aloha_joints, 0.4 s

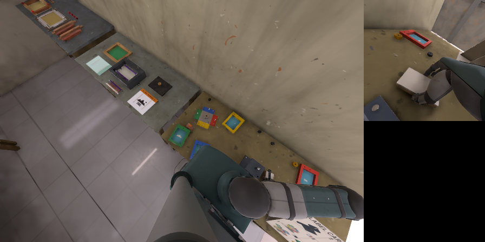R joints 53 90 97 -48 27, 363 -348 818, 29 8 -95, 27 -96 0, 34, tips 15 12 124, 16 78 125, 6 44 66. Torso joints 925. Base. Camera -18 210 1850, 27 24 -93, 66 -75 0
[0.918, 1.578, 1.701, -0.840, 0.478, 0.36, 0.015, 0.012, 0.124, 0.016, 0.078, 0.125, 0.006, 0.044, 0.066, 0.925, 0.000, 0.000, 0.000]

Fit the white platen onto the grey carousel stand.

[0.918, 1.549, 1.741, -0.855, 0.472, 0.21, 0.017, 0.039, 0.119, 0.018, 0.051, 0.119, 0.006, 0.045, 0.063, 0.925, 0.000, 0.000, 0.000]
